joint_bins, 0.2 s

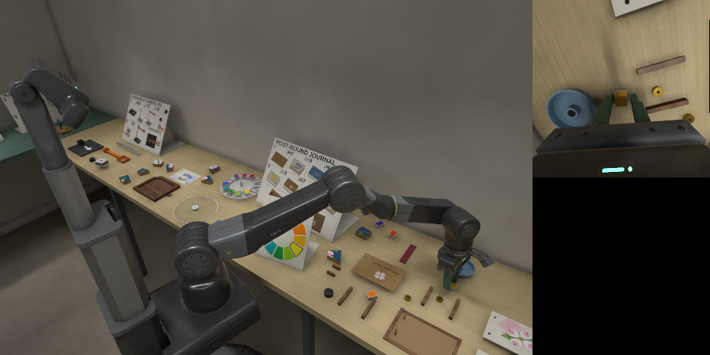R joints 28 79 26 -4 73 62, 694 -424 26, 0 -7 -100, -100 -2 0, 34. Torso joints 460. Base. Camera -181 -726 928, 48 70 -53, 80 -60 -7

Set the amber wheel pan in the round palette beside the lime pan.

128 129 128 128 127 128 78 128 128 128 128
